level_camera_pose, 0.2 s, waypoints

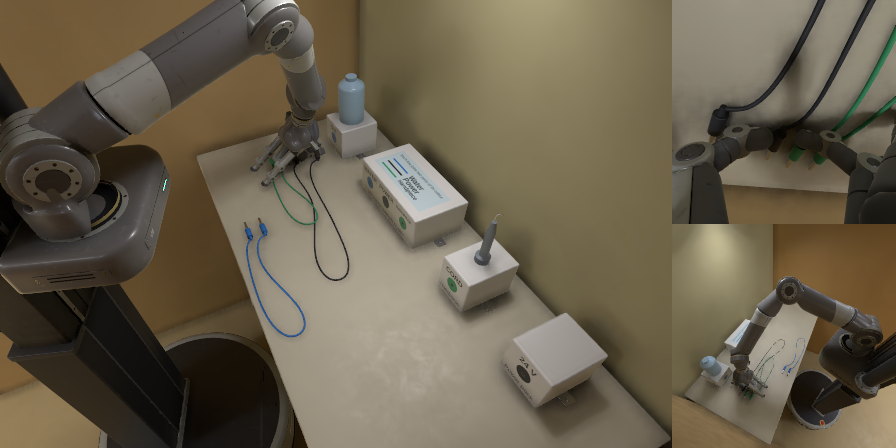R -152 810 1035, -21 96 20, -79 -5 -61, 23, tips 0 -24 157, 30 124 157, 0 22 160, -30 124 157. Base. Camera 816, -3 72 69, 100 3 0
R462703509479596520421495439023t500500500i500500500m500500500r500500500 B500500500

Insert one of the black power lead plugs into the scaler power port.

R462703510478596520419494442024t500500501
